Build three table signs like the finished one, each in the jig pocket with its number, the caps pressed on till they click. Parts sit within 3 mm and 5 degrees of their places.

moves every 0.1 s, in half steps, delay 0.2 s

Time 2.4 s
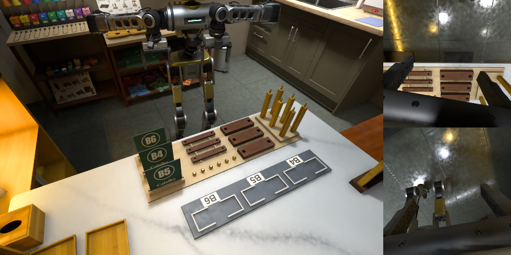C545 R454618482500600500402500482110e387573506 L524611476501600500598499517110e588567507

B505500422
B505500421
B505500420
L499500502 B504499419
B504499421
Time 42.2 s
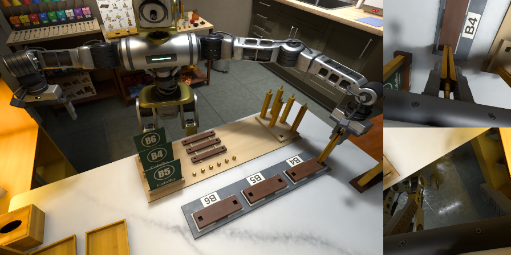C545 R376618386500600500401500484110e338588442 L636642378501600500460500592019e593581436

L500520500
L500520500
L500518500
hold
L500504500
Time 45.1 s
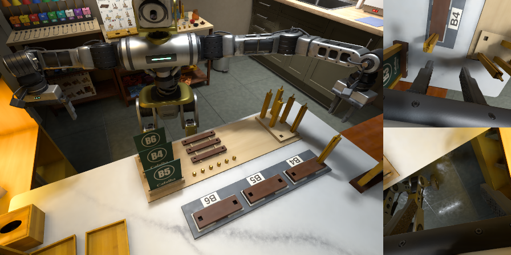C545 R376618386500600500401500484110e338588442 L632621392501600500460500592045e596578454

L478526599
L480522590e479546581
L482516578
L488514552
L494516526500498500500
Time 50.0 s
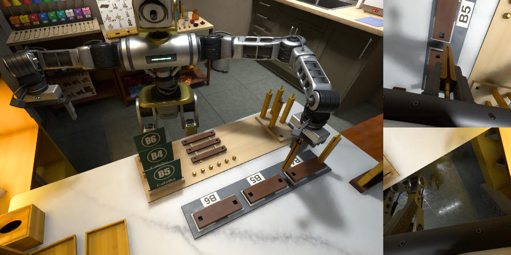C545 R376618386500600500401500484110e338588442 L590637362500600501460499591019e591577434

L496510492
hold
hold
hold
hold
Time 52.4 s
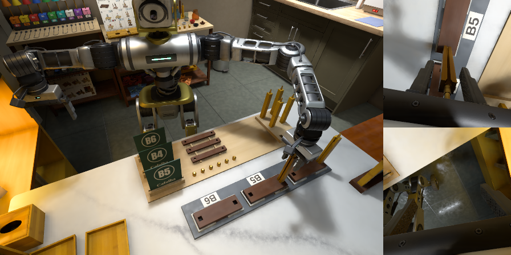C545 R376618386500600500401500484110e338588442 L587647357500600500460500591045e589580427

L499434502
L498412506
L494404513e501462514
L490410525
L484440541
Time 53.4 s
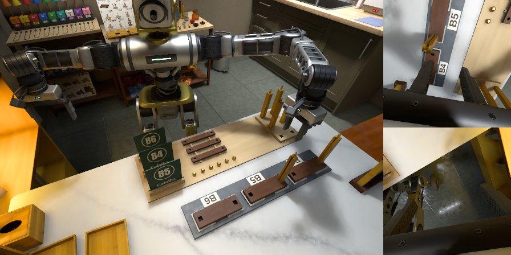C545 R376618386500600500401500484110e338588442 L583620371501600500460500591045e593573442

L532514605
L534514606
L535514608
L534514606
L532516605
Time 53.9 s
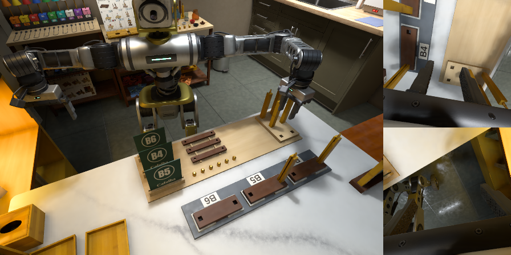C545 R376618386500600500401500484110e338588442 L590624400500600500460500591045e596585471

L532516602e460522595
L530518592e458504585
L526518579e460488573
L517518551e471486551
L509516526e484490526
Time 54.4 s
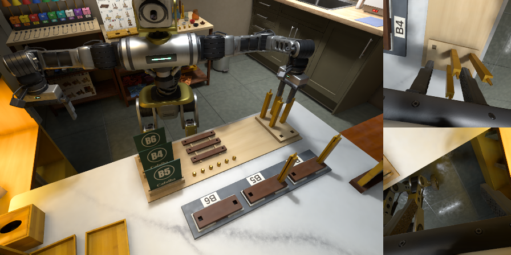C545 R376618386500600500401500484110e338588442 L598628429500600500460500591045e586594497

L504510508e493498512
L500504503e499496502
hold
hold
L501510498
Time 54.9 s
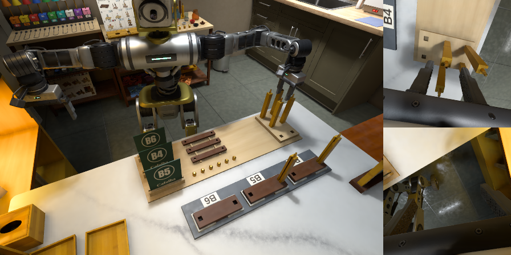C545 R376618386500600500401500484110e338587442 L601631436500600500460500592045e581591504

L500524500
L500542500500498500500
L500554500
L500556500e496504505
L500552500499500502500e498508499
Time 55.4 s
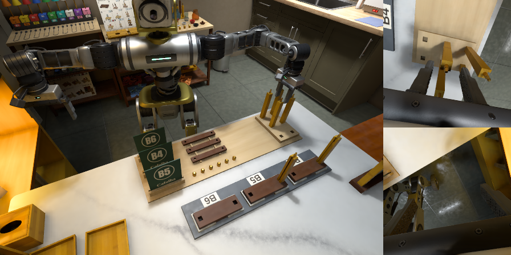C545 R376618386500600500401500484110e338588442 L600637436500600500459500591045e581591505

L501538498e499504502
L500522500e499500502
L500510500e500500500
Le500502500
hold
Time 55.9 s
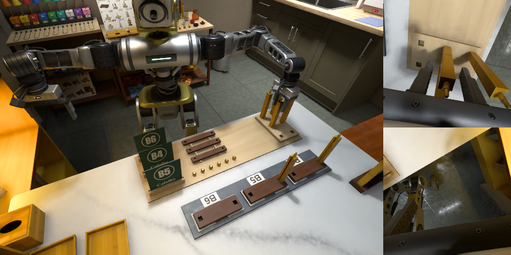C545 R376618386500600500401500484110e338588442 L601648436499600500459500591045e580591506

L500500500500500500460
L500500500500500500460
L500500500500500500460
L500500500500500500481
hold
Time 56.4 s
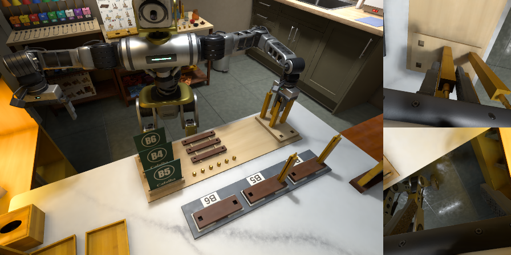C545 R376618386500600500401500484110e338588442 L601649436499600500459500591019e580592506

hold
L500486500
L500466500
L501436498
L501416493
L500420482
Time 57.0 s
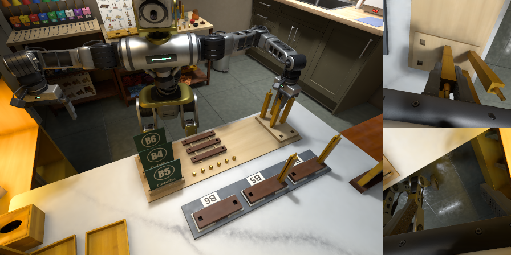C545 R376618386500600500401500484110e338588442 L601644436499600500459500591019e580591506

L500438466e525472466
L500470443e534464450
L501496420
L503510403
L502514395
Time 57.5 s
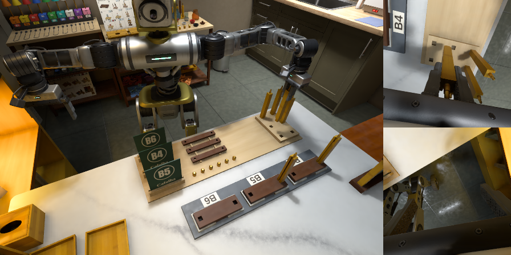C545 R376618386500600500401500484110e338587442 L601628426499600500459499591019e586585498

L501518392
L501518392
L501518392
L501516392
L501516392
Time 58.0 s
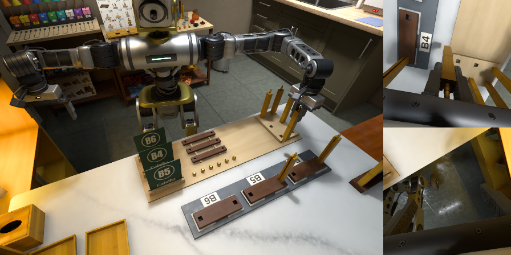C545 R376618386500600500401500484110e338587442 L602632397499600501459499591019e596583471

L503516393
L503520406e486502408
L504522423e482500425
L504518449
L503516474
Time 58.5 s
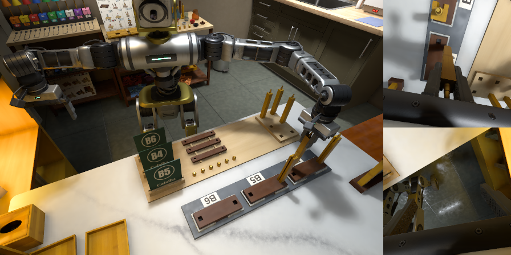C545 R376618386500600500401500484110e338587442 L602638369499600501459499591019e595585443

L502510491498502499500
hold
hold
hold
hold
L500502500500498500500
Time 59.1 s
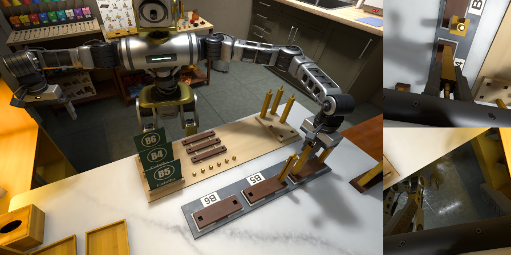C545 R376618386500600500401500484110e338587442 L603641364500600500460500592019e592585435

L500506500
L502510501
L502512501
L500516500
L500518500
L500518500
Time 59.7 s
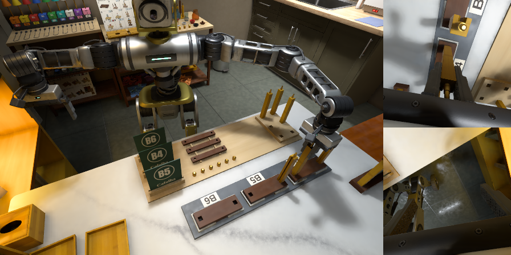C545 R376618386500600500401500484110e338587442 L603643364500600500459500591019e592586436

L500518500
L500512500
hold
hold
L500502500500500500526
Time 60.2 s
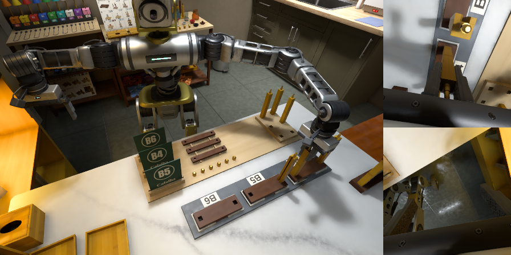C545 R376618386500600500401500484110e338587442 L603647364500600500459500591019e592587435

hold
hold
hold
L500492500
L500480500
L500456500
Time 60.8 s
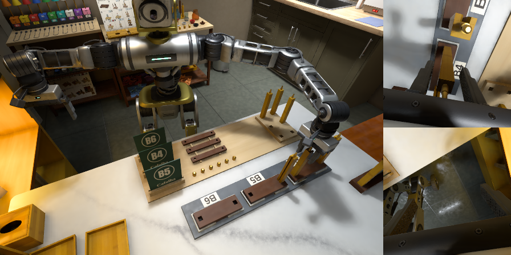C545 R376618386500600500401500484110e338587442 L603647364500600500459500591045e592587435

L502430501
L501414506
L502408510
L503422518
L505446528
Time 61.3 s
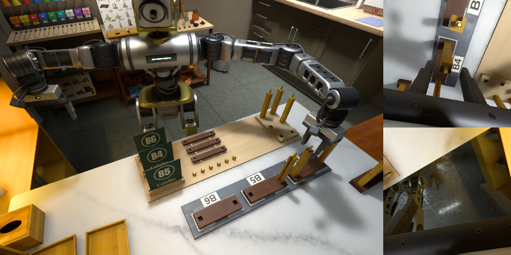C545 R376618386500600500401500484110e338587442 L603633364500600500459500591045e593583436

L507472545
L512494564
L515504582
L517510595
L519512599
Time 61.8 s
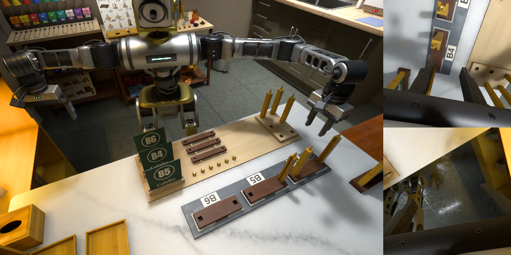C545 R376618386500600500401500484110e338587442 L605620375500600500459500591045e595581445

L518512601
L518512601
L519512599e487510593
Re501504498 L519514599e478516589
L518514601e472516586
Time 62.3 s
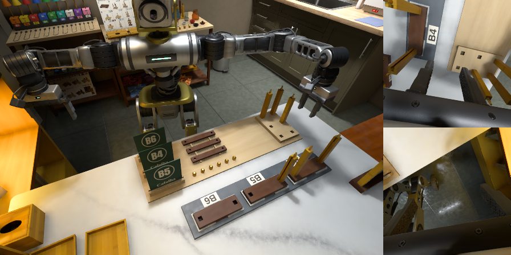C545 R376618386500600500401500484110e338587442 L609623402500600499459500591045e595583472

L518512601e468514582
L519512599501500498500
L518514591
L516518578e465492557
L509518557e471486544
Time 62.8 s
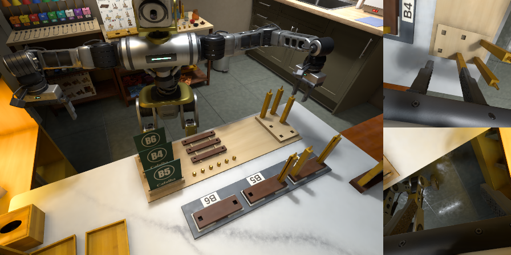C545 R376618386500600500401500484110e338588442 L614627430500600499459501591045e587587496

L506516534
L504512514
L502506504
hold
hold
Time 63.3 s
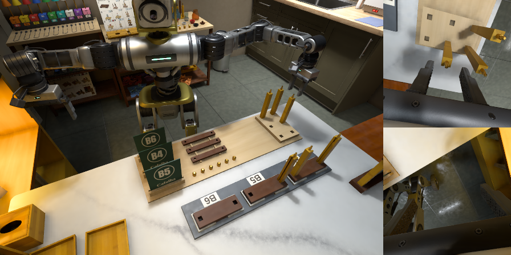C545 R376618386500600500401500484110e338588442 L616631443500600500459500591045e580585506

L500512500
L500526500
L501540498
L501552498
L500556500502500501500
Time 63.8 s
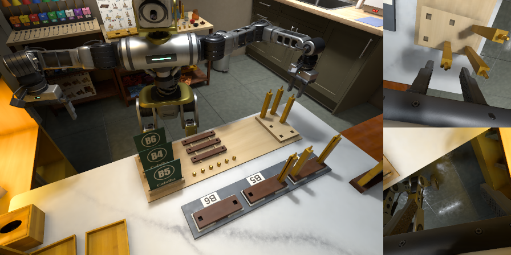C545 R376618386500600500401500484110e338588442 L616634444500600500459500591045e580585506

Re501500498 L500552500e503508497
L500538500
L501524498
L500512500
hold
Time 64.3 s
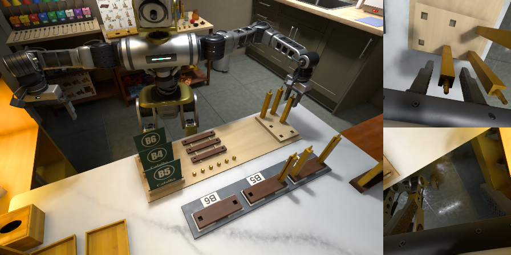C545 R376618386500600500401500484110e338588442 L617647443500600501459499591045e581586506

hold
L500500500499500502460
L500500500499500502460
L500500500500500500460
L500500500500500500481
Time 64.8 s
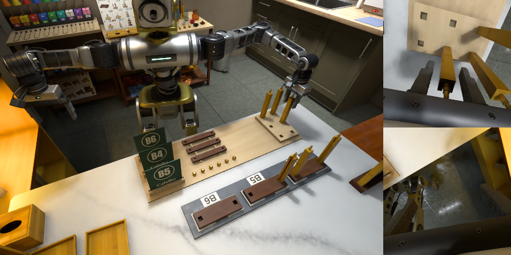C545 R376618386500600500401500484110e338588442 L617649443499600500459500591028e581586506

hold
hold
L500484500
L501466498
L500438497
L497418495e503498497
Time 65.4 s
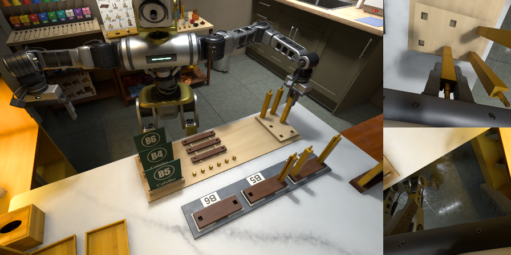C545 R376618386500600500401500484110e338588442 L617647443499600500459500591019e581586506

L489420485e508500491
L482438472e515500479
L472468453
L460492435
L449504421
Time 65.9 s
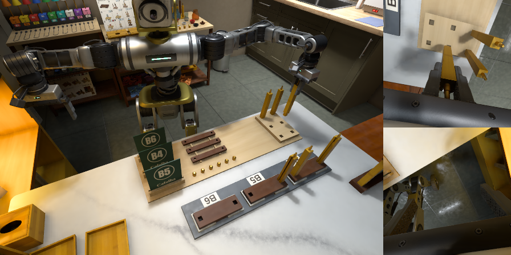C545 R376618386500600500401500484110e338588442 L614628439499600500459500591019e582585503

L444508411
L442510410
L442510410
L442510410
L443510409
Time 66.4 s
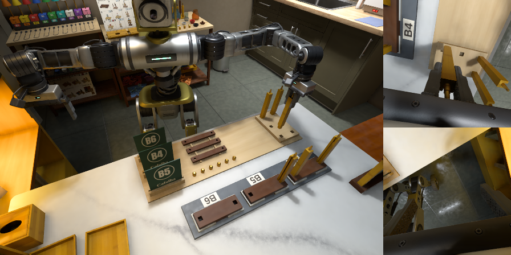C545 R376618386500600500401500484110e338588442 L599630416499600500459499591019e591584489

L443510409
L443510409
L443510409
L442508410
L442508410
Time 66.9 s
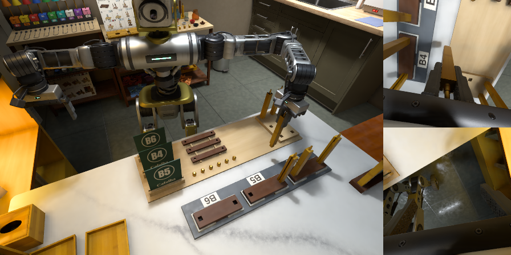C545 R376618386500600500401500484110e338588442 L584633390499600501459499591019e596583464

Re499500502 L443510409e481498401
L443510409e474496403
L442508410e467500405
L442510410e459502406
L444510411
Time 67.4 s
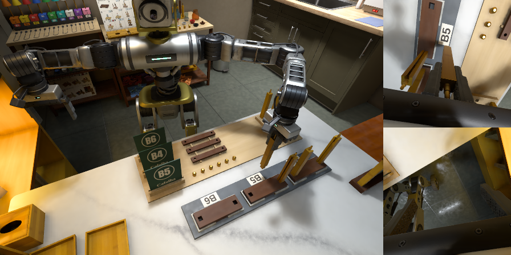C545 R376618386500600500401500484110e338588442 L568635365499600501459499591019e593584436

L450512422
L460516435
L473518457
L487516478
L496510492
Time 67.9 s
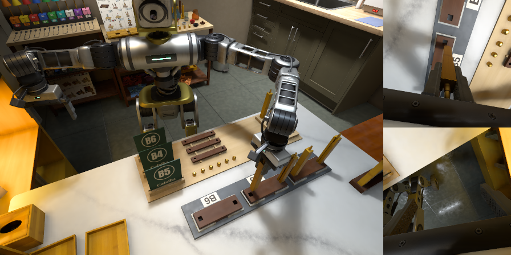C545 R376618386500600500401500484110e338588442 L555639344500600500459499591019e580585413

hold
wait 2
L500502500
L498504499
L498508499
L500510500
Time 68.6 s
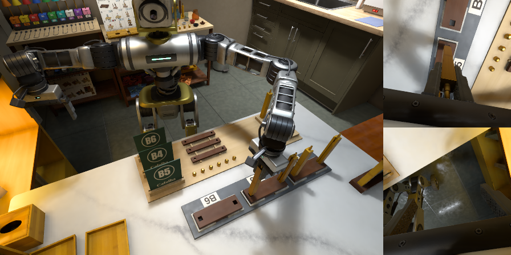C545 R376618386500600500401500484110e338588442 L554641342500600500459500591019e578586410

L502516501
L500520500
L500520500
L500518500
hold
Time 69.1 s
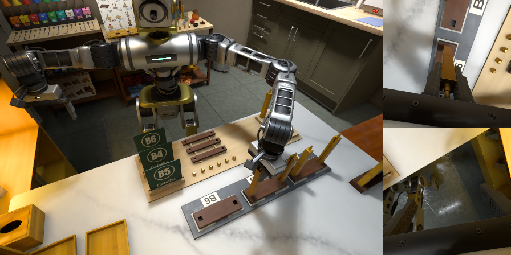C545 R376618386500600500401500484110e338588442 L554645342500600500459500591019e577588410

hold
hold
L500502500500500500526
hold
hold
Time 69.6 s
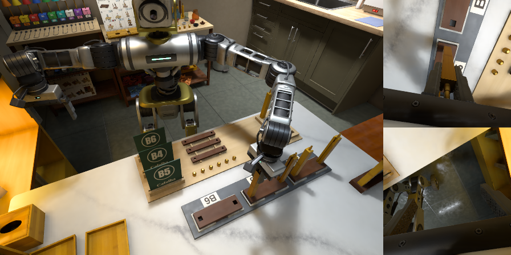C545 R376618386500600500401500484110e338588442 L554647342500600500459500591019e577589410

hold
L500492500
L500478500
L502452501
L502426504
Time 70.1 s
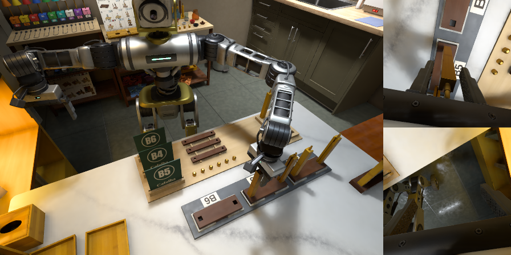C545 R376618386500600500401500484110e338588442 L554646342500600500459500591045e577588410

L504418511
L508426522
L513450537
L521478556
L528496576
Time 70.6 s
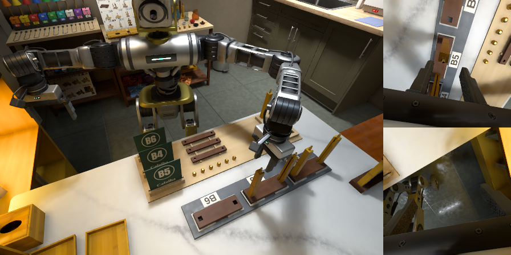C545 R376618386500600500401500484110e338588442 L555627345500600500459500591045e579581412

L533502592
L535502599
L536502600
L536504600
L538504602
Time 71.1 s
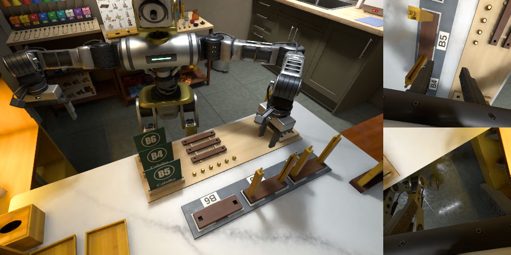C545 R376618386500600500401500484110e338588442 L563626369500600500459500591045e591582432

L536502603
L535502602
L536504600
L537504599501500498500
L536502600e479508613
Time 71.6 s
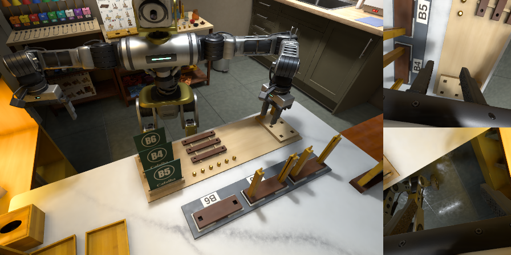C545 R376618386500600500401500484110e338588442 L573627397500600500459500591045e596583462

Re501506498 L536502600e466514612
L536502600e457514608
Re500492503 L536502600e449514606
L538504602e438502599
L538504602e428490599
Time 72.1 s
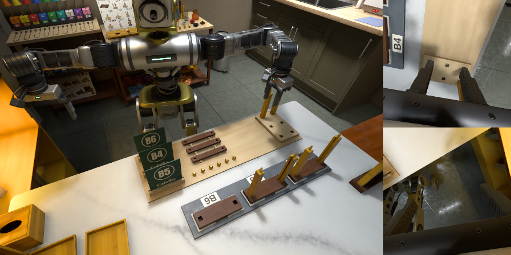C545 R376618386500600500401500484110e338589441 L583628425500600500459500591045e589585493

L534504593
L529506581501500498500
L523512560
L513516537
L507512516
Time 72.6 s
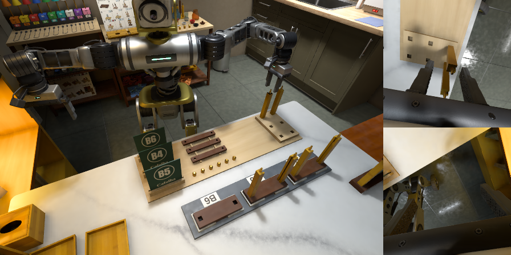C545 R376618386500600500401500484110e338588442 L591629450500600500459500591045e570585517

L503506505
hold
hold
L498510499
L498524499
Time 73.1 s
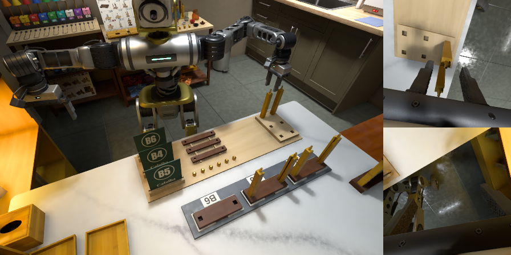C545 R376618386500600500401500484110e338588442 L593631454500600500459500591045e566585520

L501540498e497512503
Re499500502 L503552500e498514499
L501554498e499508502
L500552500e500506497
L500538500
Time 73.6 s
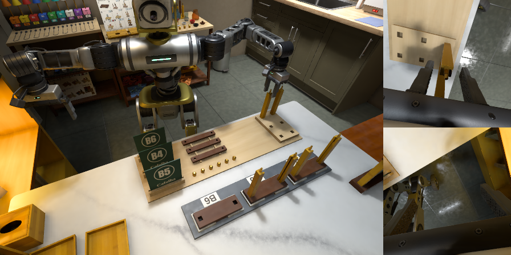C545 R376617386500600500401500484110e338588442 L593641453500600500459500591045e565587520

L501522498499500502500
L500512500
hold
hold
L500498500500500500460
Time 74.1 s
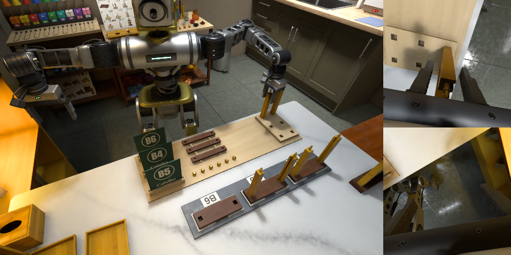C545 R376618386500600500401500484110e338587442 L593649453499600500459500591045e566588520

L500500500500500500460
L500500500500500500460
hold
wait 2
L500486500
L501466498
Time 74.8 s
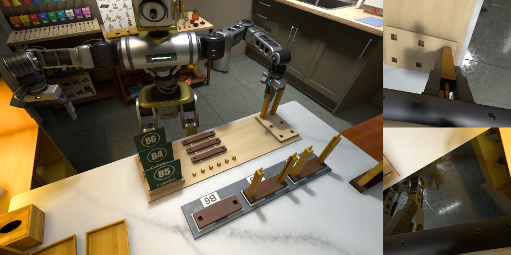C545 R376618386500600500401500484110e338587442 L593649453499600500459500591019e566588520

L500438497e503492500
L495414491e509494495
L488406474500494500500e525492482
L479416456500488500500e541470466
Re500498500 L468448435502478501500e552458453
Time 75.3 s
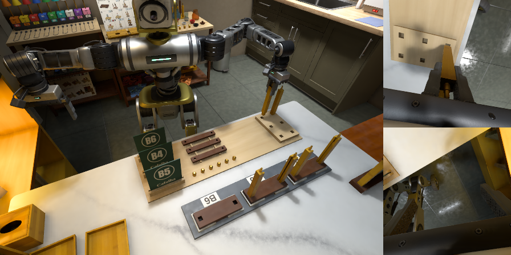C545 R376618386500600500401500484110e338588442 L593636452499600500459500591019e566587520

L460480417502468501500
L455502408500464500500
L456508406498462499500
L456512406497462500500
L456514406499462502500
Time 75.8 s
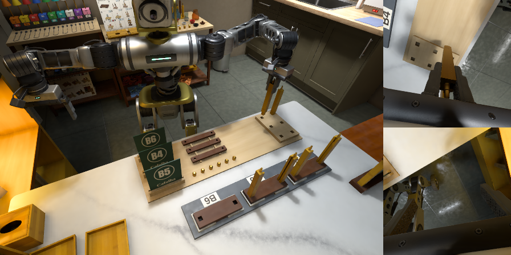C545 R376618386500600500401500484110e338588442 L584624434500600501439499579019e581579505

L456514406499462502500
L455512408500462500500
L455512408500462500500
L455512408497462500500
L455512408498462499500
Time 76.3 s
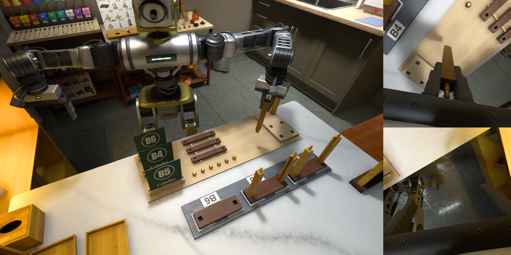C545 R376618386500600500401500484110e338588442 L572628408500600501415499553019e595581475

L455512408500462500500e494514388
L456512406500462500500e485504393
L457512407498462499500e475508399
L456512409497464500500
L455512408499464502500
